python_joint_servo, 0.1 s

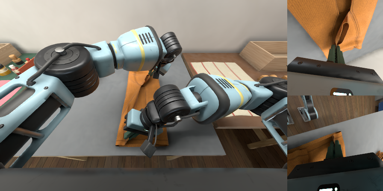R joints 112 26 -86 130 -99 60 -78, 319 55 32, -14 57 -81, 4 82 58, 3. L joints 128 -10 -98 53 -109 87 -144, 655 -42 45, 40 24 -88, 38 83 40, 3. Torso joints 301. Base. Head 0 52. Camera 221 0 394, 61 0 -79, 0 -100 0
right.servo_j([1.950, 0.448, -1.495, 2.261, -1.722, 1.047, -1.354])
right.gripper.move(0.003)
left.servo_j([2.226, -0.176, -1.719, 0.920, -1.907, 1.523, -2.505])
left.gripper.move(0.003)
torso.move(0.301)
base.move(0.000, 0.000, 0.000)
head.move(0.001, 0.908)

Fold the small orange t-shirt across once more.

right.servo_j([1.950, 0.448, -1.494, 2.261, -1.721, 1.047, -1.354])
right.gripper.move(0.006)
left.servo_j([2.226, -0.172, -1.718, 0.924, -1.907, 1.523, -2.504])
left.gripper.move(0.006)
head.move(0.000, 0.906)
